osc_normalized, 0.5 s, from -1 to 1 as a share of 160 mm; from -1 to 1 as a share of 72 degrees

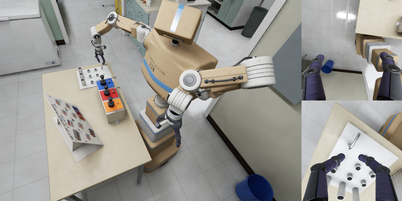R 210 -685 100, -1 1 -100, -34 94 1, 30, tips 0 -24 146, 0 23 146. L 287 332 443, 0 0 -100, 0 -100 0, 126, tips 0 74 146, 0 -74 147. Base. Camera 601 535 1093, -42 -47 -78, -82 57 10

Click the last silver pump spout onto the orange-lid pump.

[-0.012, -0.052, -0.051, -0.006, -0.004, -0.001, 0.52, 0.000, 0.000, 0.000, 0.000, 0.000, 0.000, 0.001, 0.000, 0.000, 0.000, 0.000, 0.000, -1.00, 0.000, 0.000, 0.000, 0.000, 0.000, 0.000, 0.000, 0.000, 0.000]
